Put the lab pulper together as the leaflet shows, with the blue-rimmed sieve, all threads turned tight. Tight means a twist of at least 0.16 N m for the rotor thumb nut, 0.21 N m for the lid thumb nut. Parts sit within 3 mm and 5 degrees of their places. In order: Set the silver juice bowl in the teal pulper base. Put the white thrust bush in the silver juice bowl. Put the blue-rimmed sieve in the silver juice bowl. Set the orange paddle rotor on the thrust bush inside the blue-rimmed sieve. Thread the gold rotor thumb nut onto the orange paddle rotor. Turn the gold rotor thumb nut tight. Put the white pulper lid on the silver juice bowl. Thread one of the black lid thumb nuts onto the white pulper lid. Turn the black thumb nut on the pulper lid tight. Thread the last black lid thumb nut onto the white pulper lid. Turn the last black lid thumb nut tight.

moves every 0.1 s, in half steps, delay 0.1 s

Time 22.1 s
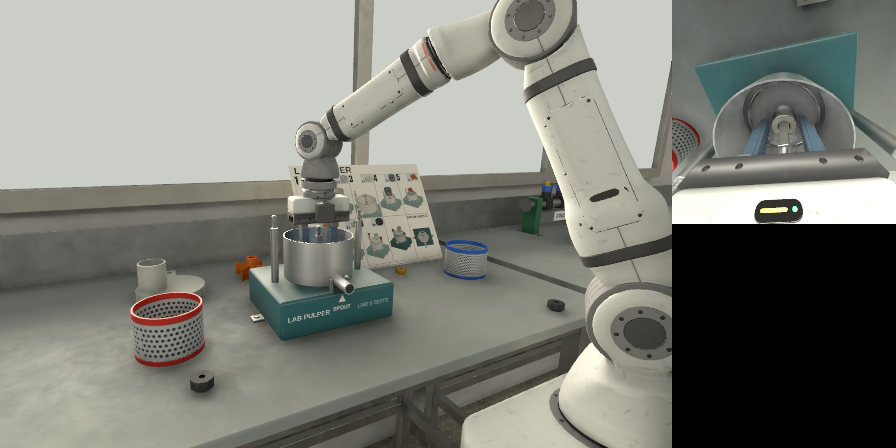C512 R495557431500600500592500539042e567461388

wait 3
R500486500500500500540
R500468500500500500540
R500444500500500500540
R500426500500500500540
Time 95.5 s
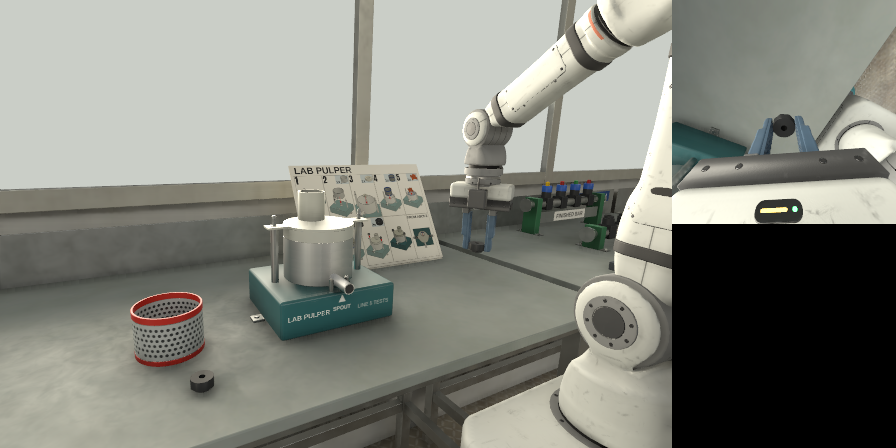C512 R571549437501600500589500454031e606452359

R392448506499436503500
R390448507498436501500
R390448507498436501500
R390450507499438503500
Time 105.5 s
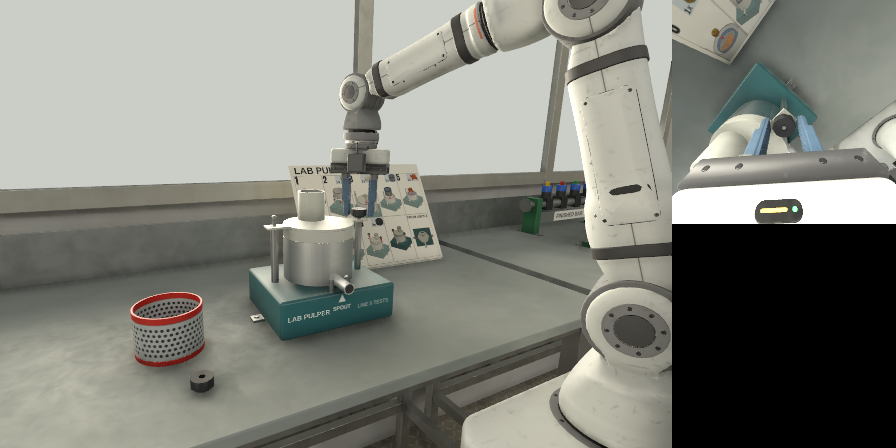C512 R515535442500600499597500475038e583455384

hold
R500500500500502500487
hold
hold
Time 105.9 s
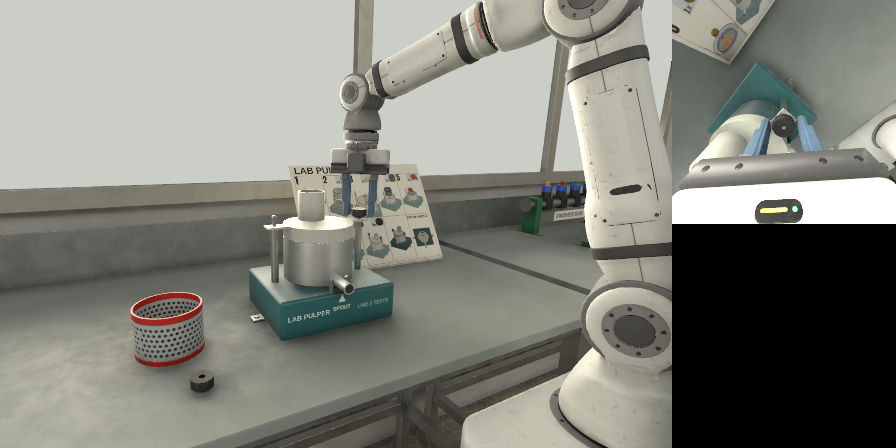C512 R515535442500600499597500475035e583455383

hold
R500500500500506500500
R500500500500544500492
R500500500500588500500
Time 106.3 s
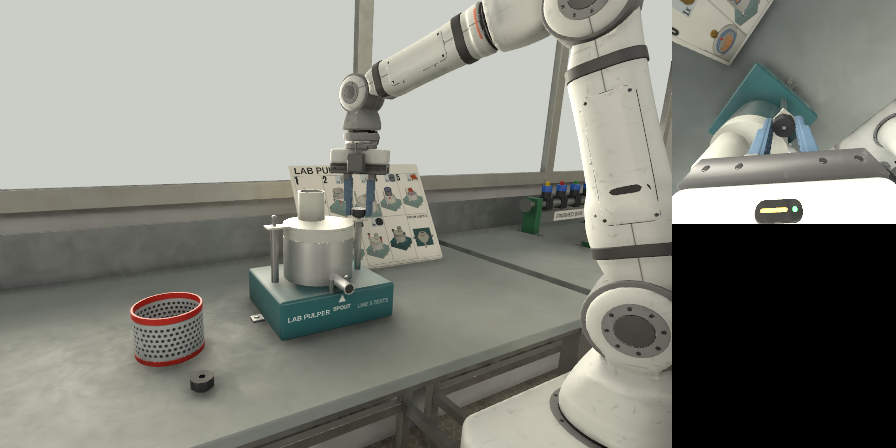C512 R515535442500600499595500469030e583455384

R500500500500606500500
R500500500500608500500
R500500500499610498500
R500500500499610498500
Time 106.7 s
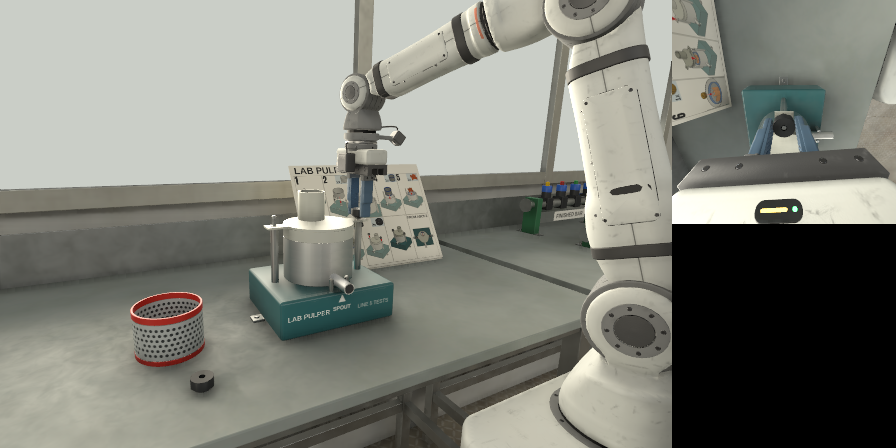C512 R515535442499600499546500411030e583455383

R500500500499610498500
R500500500499610498500
R500500500499610498500
R500500500499610498500
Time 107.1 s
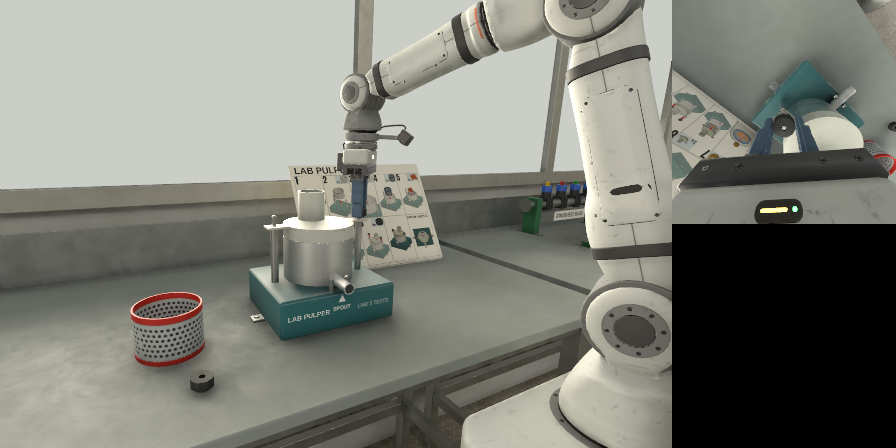C512 R515535442499600499466499406030e583455383

R500500500499610498500
R500500500500610500500
R500500500500610500500
R500500500499610498500
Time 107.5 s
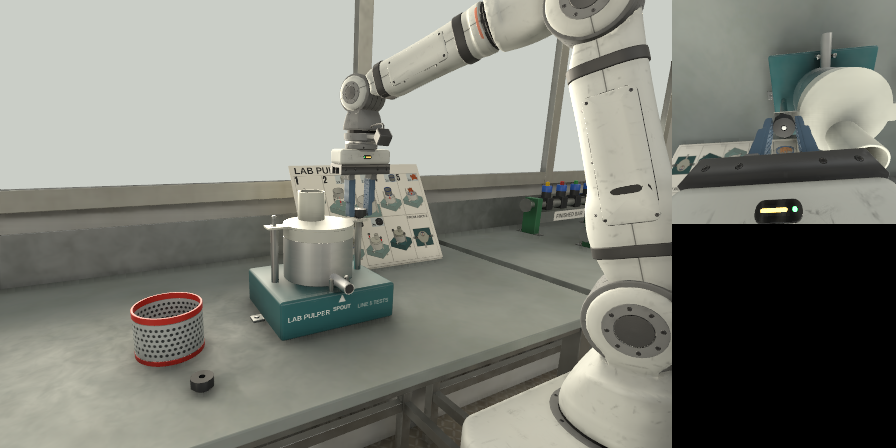C512 R515535442499600499408499462030e583455383

R500500500499610498500
R500500500499610498500
R500500500499610498500
R500500500499608498500
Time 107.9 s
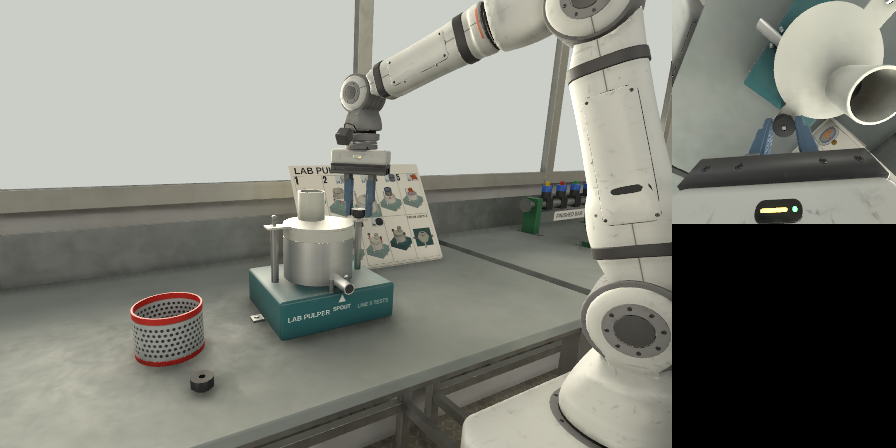C512 R515535442499600500409499542030e583455383

R500500500499608498500
R500500500499610498500
R500500500499610498500
R500500500497610499500
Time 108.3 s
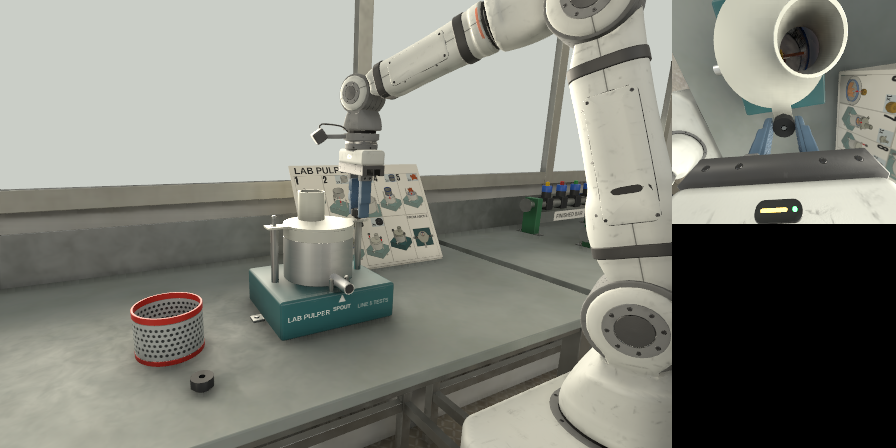C512 R515535442499600500469500595030e583455383

R500500500497610499500
R500500500497602499500
R500500500497564499500
R500500500500524500500
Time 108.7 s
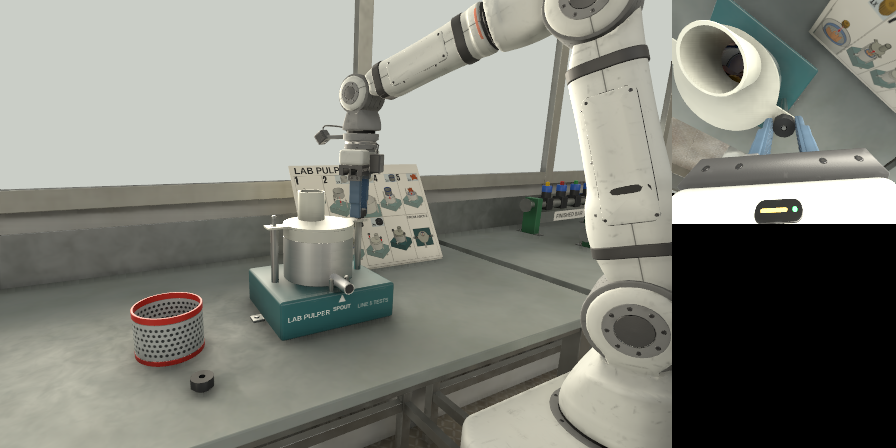C512 R515535442500600500542500591030e583455383

hold
hold
R500500500500500500510
R500500500500500500509
hold
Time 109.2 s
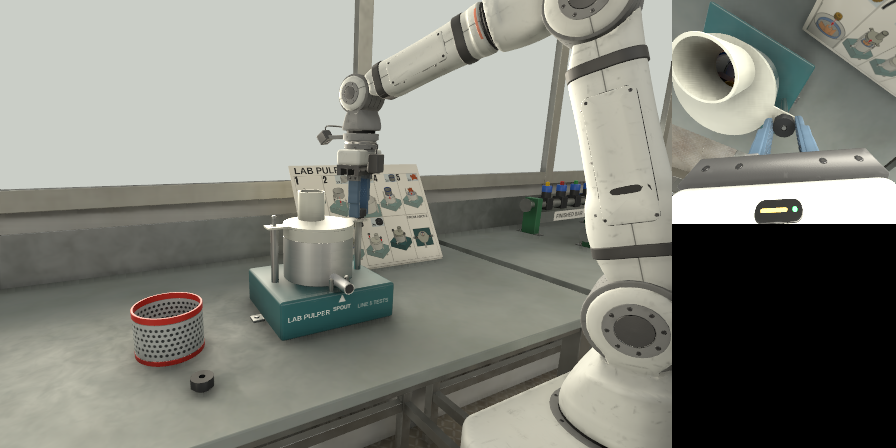C512 R515535442500600500547500588030e583455383

hold
R502500499500492500500
R502500499498454501500
R500500500498414501500
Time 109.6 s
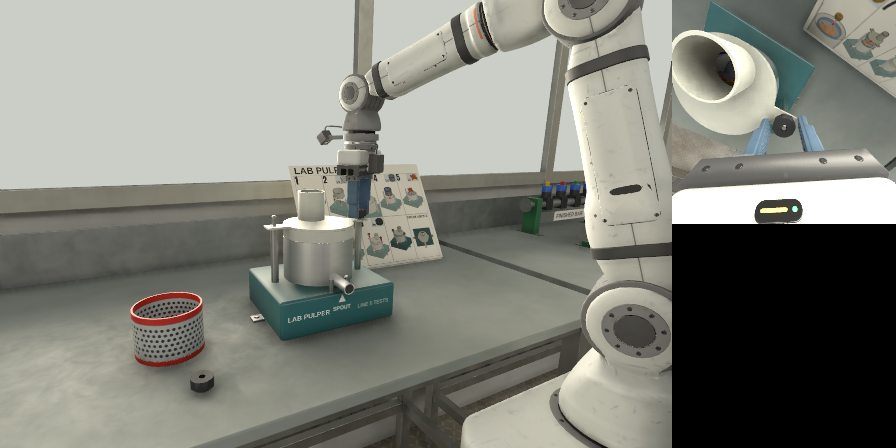C512 R515535442500600500545500589039e583455383

R498500501501394502500
R500500500501390502500
R502498499500390500500
R500498500500390500500
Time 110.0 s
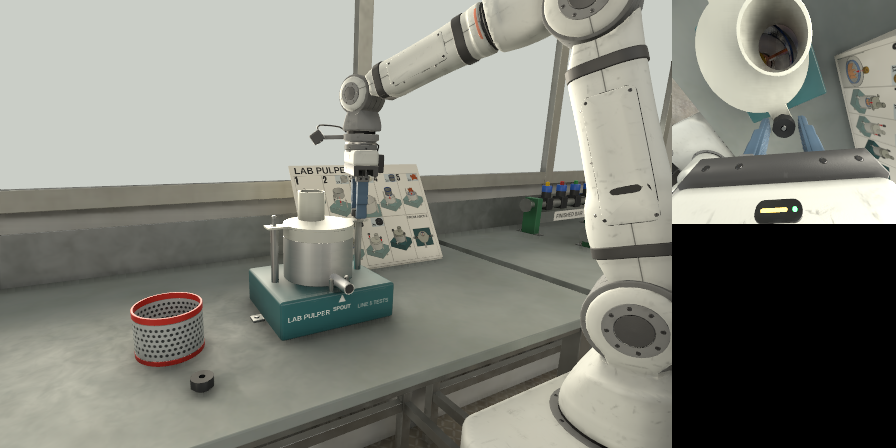C512 R515535442499600499474500597039e583455383

R500500500501390502500
R500500500501392502500
R500500500500392500500
R500500500500390500500
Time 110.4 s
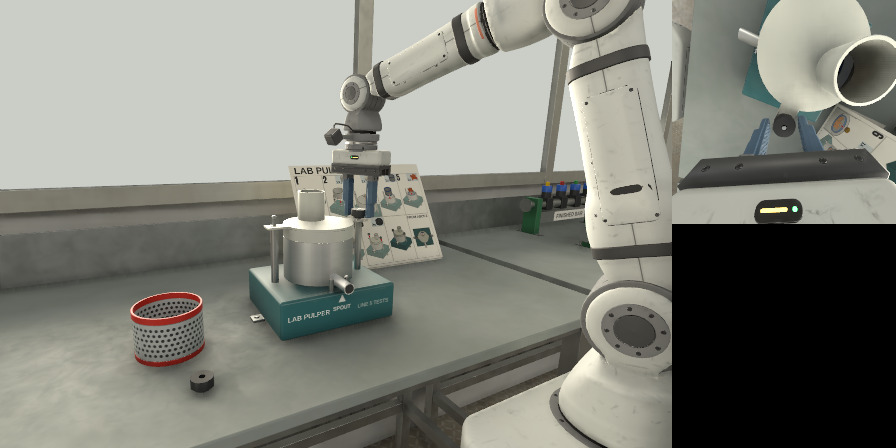C512 R515535442499600500412499547039e583455383

R500500500500390500500
R500498500500390500500
R500500500500390500500
R500500500500390500500
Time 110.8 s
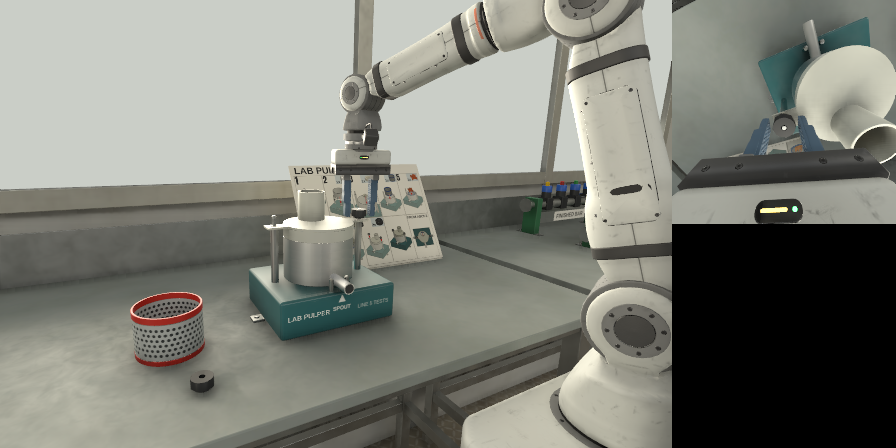C512 R515535442500600500406499467039e583455383

R502500499500392500500
R500500500500392500500
R500500500498390501500
R500498500499390503500
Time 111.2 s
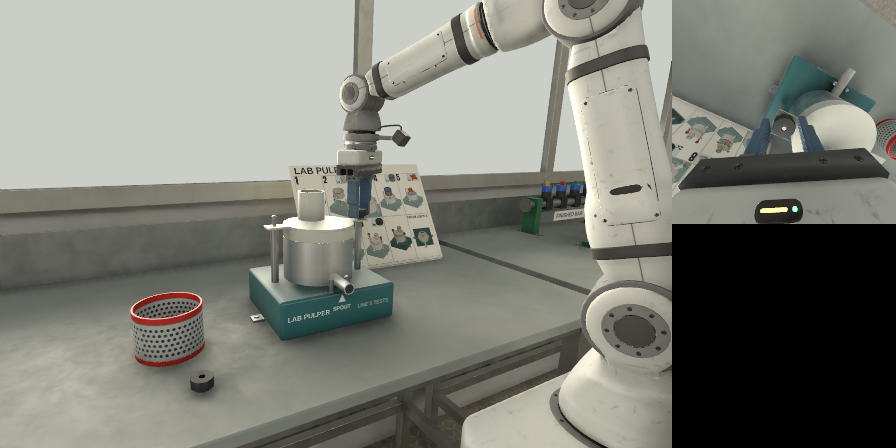C512 R515535442500600500460500408039e583455383

R500500500501390502500
R500500500500390500500
R500500500500390500500
R500500500501392502500
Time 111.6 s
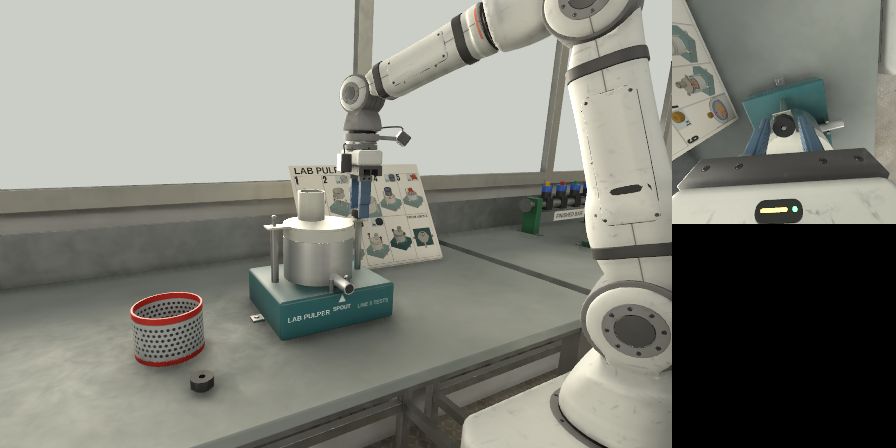C512 R515535442500600499541499409039e583455384

R502498499501392502500
R500498500500398500500
R500500500500436500500
R500500500500476500500
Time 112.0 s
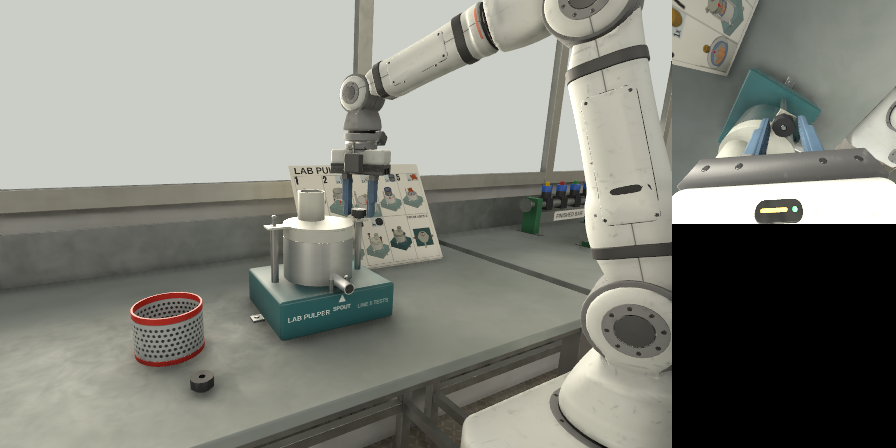C512 R515535442500600499594500465039e583455384

hold
R500500500
R500500500500502500486
hold
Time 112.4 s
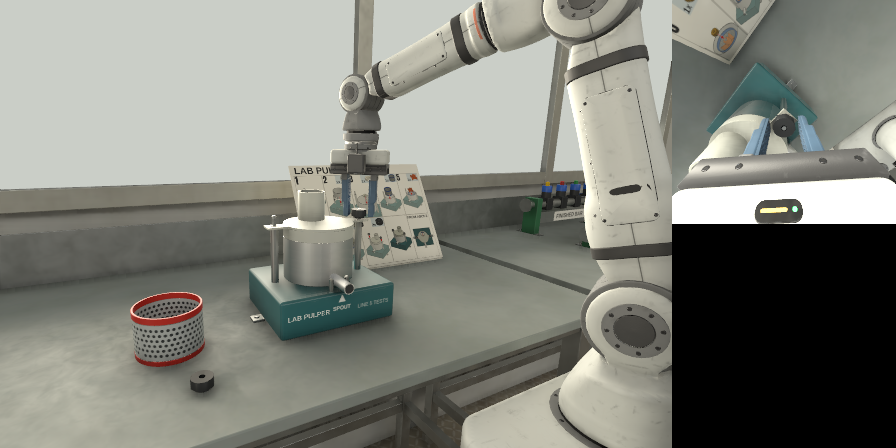C512 R515535442500600499597500475039e583455384

R500500500
hold
hold
hold
R500500500500508500492
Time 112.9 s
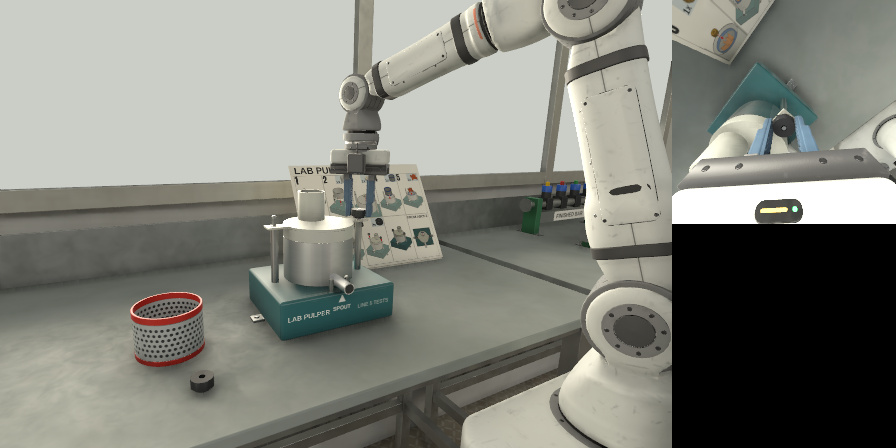C512 R515535442500600499597500475031e583455384

R500500500500546500500
R500500500500586500500
R500500500500604500500
R500500500500608500500
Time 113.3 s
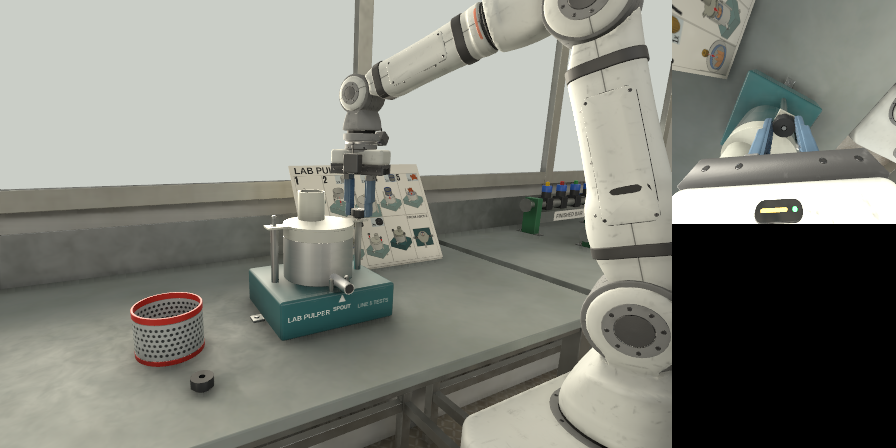C512 R515535442500600499583500444030e583455384

R500500500499610498500
R500500500499610498500
R500500500499610498500
R500500500499610498500
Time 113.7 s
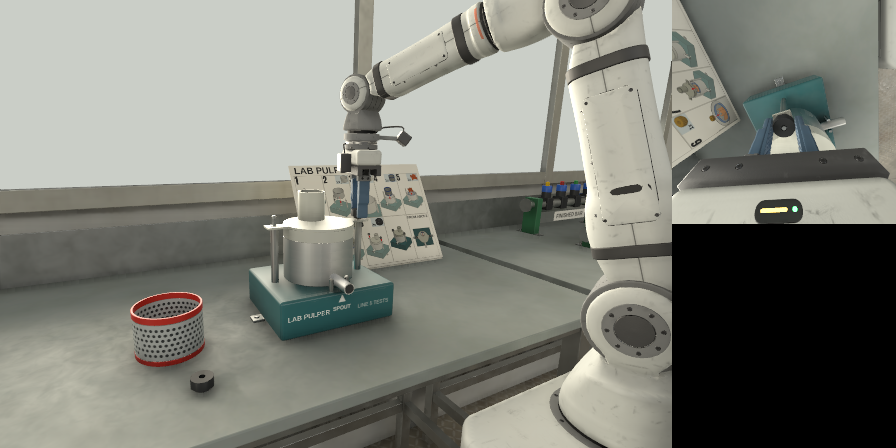C512 R515535442499600499516499401030e583455383

R500500500499610498500
R500500500499610498500
R500500500499610498500
R500500500500610500500
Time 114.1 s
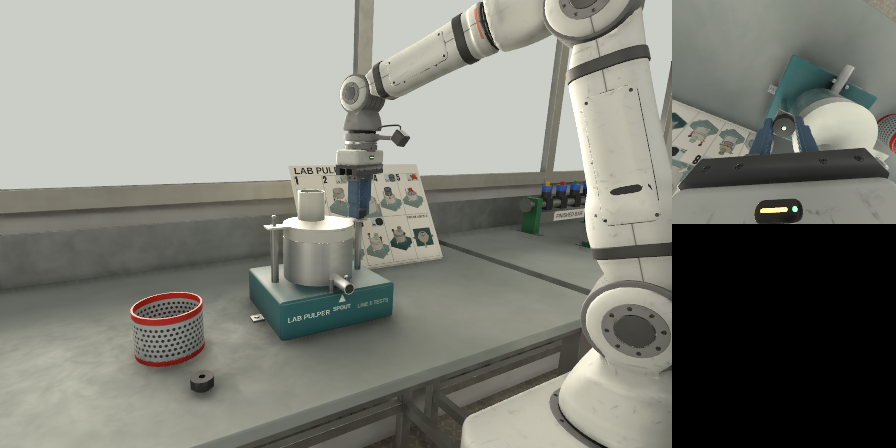C512 R515535442500600500438499421030e583455383

R500500500500610500500
R500500500500610500500
R500500500499610498500
R500500500499610498500
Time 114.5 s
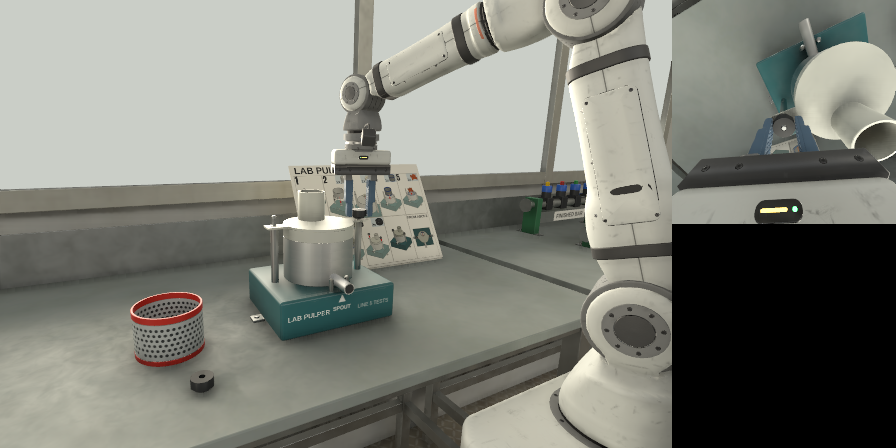C512 R515535442499600500400499492030e583455383

R501500502499610498500
R501500502499610498500
R501500502499610498500
R500500500499608498500
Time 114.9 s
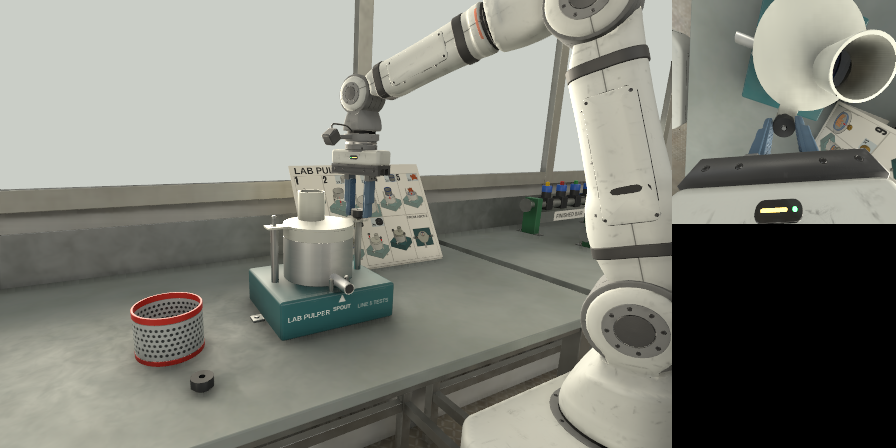C512 R515535442499600499426500568030e583455383

R500500500499608498500
R500500500499610498500
R502500499499610498500
R502500499499602498500
